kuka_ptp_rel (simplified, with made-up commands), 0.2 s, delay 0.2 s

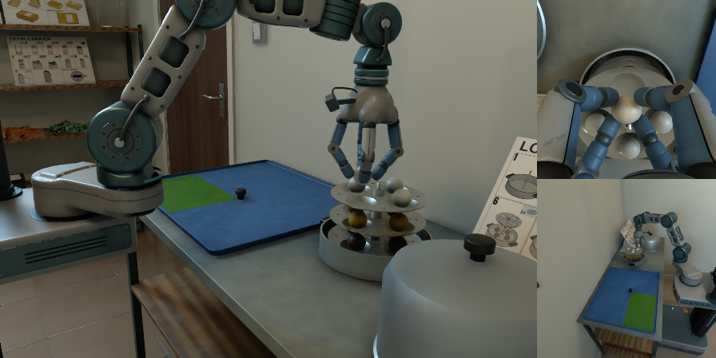R joints 62 -34 25 79 -1 76 -75, 517 -344 1017, -1 1 -100, 67 75 0, 30, tips 0 -25 156, 25 0 157, 0 24 157, -24 0 157. Torso joints 582. Base. Camera -79 -905 1243, 54 79 -29, 83 -56 1

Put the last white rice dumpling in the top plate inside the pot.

PTP_REL {A1 0.00, A2 -0.15, A3 0.24, A4 0.47, A5 0.05, A6 -0.71, A7 0.10}
GRIP(15.2)
SET_ring({ring_x -1.0, ring_y 0.0, ring_z -0.2})
